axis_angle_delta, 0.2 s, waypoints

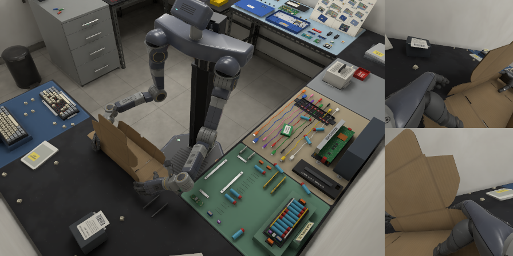R 546 -216 812, 44 80 -41, 88 -29 38, 92, tips 19 -7 124, 21 100 126, 4 101 125, -12 101 122, -28 100 105. L 600 94 833, -33 -74 -59, -92 38 4, 94, tips 15 8 124, 21 -102 126, 4 -102 126, -12 -102 122, -28 -102 104. Base. Camera 1137 667 2075, -57 -34 -75, -54 84 3

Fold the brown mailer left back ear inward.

right position: 0.2 0.4 -1.2; rotation: -0.82 -0.32 0.47 2.1; gripper: 9.6; thumb: -2.5 -1.0 -0.9; index: -0.1 0.3 -0.1; middle: 0.0 0.4 0.0; ring: 0.0 0.5 0.0; little: 0.0 0.4 -0.2
left position: -2.3 -1.0 -0.3; rotation: 0.41 -0.32 -0.85 0.3; gripper: 9.4; thumb: 0.0 0.0 0.0; index: 0.0 0.0 0.0; middle: 0.0 0.0 0.0; ring: 0.0 0.0 0.0; little: 0.0 0.0 0.0
base: 0.0 0.0 0.0
